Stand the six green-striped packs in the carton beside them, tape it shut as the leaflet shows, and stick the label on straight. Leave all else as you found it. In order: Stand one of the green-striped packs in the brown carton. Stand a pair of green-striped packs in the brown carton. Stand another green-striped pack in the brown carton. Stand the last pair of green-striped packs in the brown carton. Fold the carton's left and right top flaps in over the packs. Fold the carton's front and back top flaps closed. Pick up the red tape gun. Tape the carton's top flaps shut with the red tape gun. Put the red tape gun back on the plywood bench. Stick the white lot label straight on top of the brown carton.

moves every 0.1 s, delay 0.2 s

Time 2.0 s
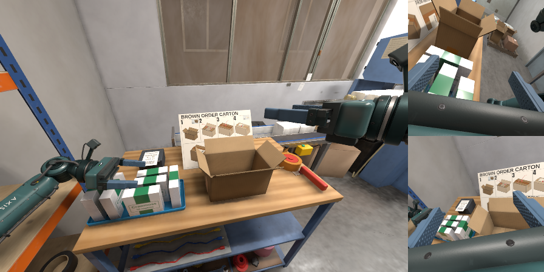C529 R544524325442519579581512557110e623569265 L449582333596522516520480404110e379584253 E502529

hold
R500502500 L500502500
R500508500e500508500 L500508500e500508500
R500513500e500513501 L500513500e500514500
R500512500e500513501 L500512500e500513500
R500505500 Le500506500
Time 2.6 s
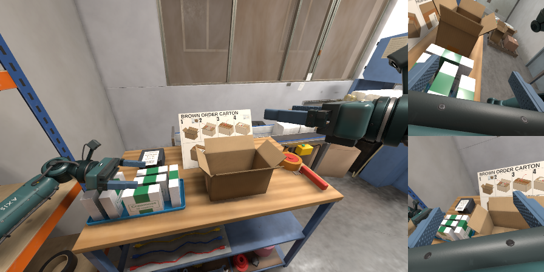C529 R543524325442519579581512557110e623568265 L449582333596522516520480404110e379583253 E502529

L500501500
hold
hold
hold
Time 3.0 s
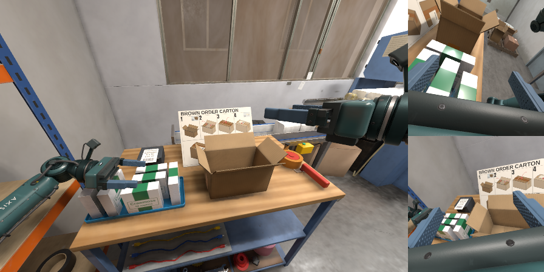C529 R544524325442519579581512557110e623569265 L449582333596522516520480404110e379584253 E502529

hold
hold
hold
hold
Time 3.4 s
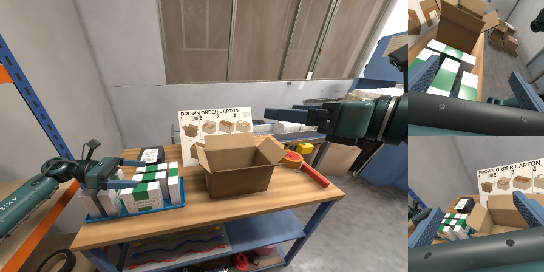C529 R543524325442519579581512557110e623569265 L449582334596522516520480404110e379584253 E502529

E508501
E521502
E529503
E524502
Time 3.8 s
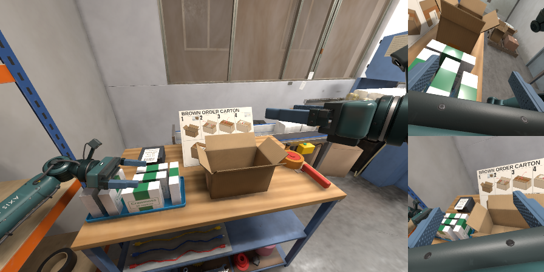C529 R545524325443519580582512556110e624569263 L450582334596522515519480404110e380584255 E502529

hold
hold
hold
hold
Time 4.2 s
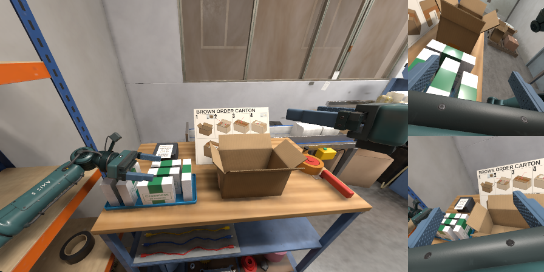C529 R554524320451519585587512548110e627569252 L461582338597522505510480402110e383584266 E508530

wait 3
B500498501
B501494504
B501489507
B502484509
B502480511
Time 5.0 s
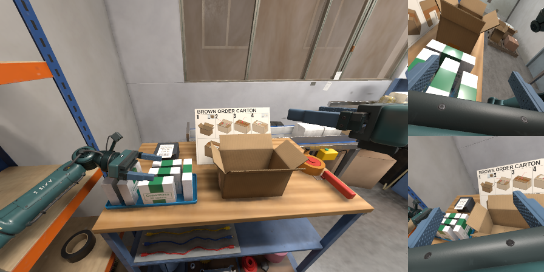C529 R554524320451519585587512548110e627569251 L461582339597522505510480402110e383584266 E508530

B503477514
B503474516
B503470518
B504467519
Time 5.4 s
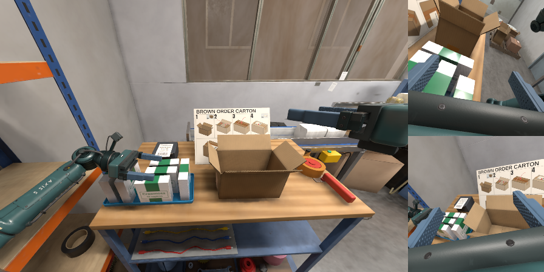C529 R554524320451519585587512548110e627569251 L461582339597522505510480402110e383584266 E508530

B504465521
B505463522
B505462523
B505461523
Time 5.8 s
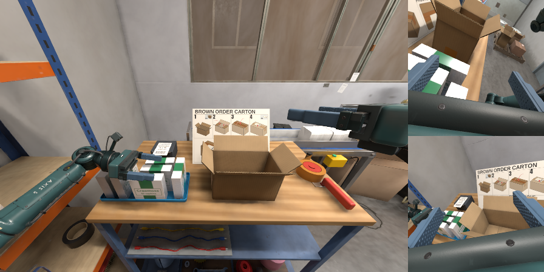C529 R554524320451519585587512548110e627569251 L461582339597522505510480402110e383584266 E508530

B505461523
R500500500 B505461523
B505462523
B504464522
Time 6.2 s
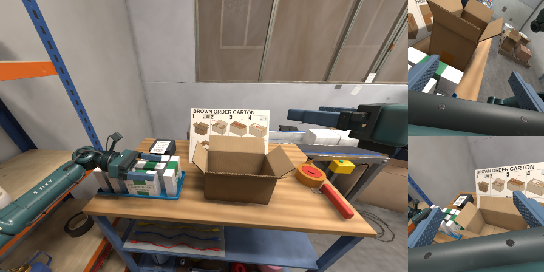C529 R554524320451519585587512548110e627569251 L461582339597522505510480402110e383584266 E508530

B504465521
B504467519
B504470518
B503474516
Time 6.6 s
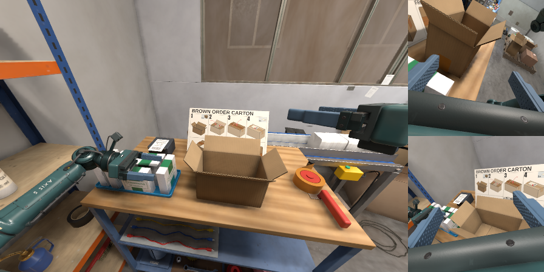C529 R554524320451519585587512548110e627569251 L461582339597522505510480402110e383584266 E508530

B502477514
B502481511
B502485509
B501489506
